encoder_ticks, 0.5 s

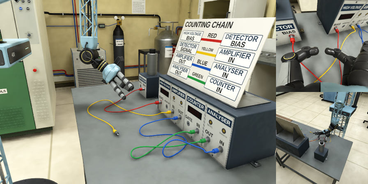R joints -22 52 -4 133 40 -54 87, 664 38 88, 73 -33 -60, -31 -94 14, 17, tips 0 -22 158, 30 124 157, 0 19 160, -30 124 158. Torso joints 656. Camera 442 -917 418, 24 91 -33, 97 -26 0
1796,2643,1998,3559,2499,1429,3040,17,0,-22,158,30,124,157,0,19,160,-30,124,158,656

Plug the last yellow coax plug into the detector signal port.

1791,2641,1991,3537,2776,1480,3013,17,0,-21,158,30,125,157,0,19,160,-30,124,158,656
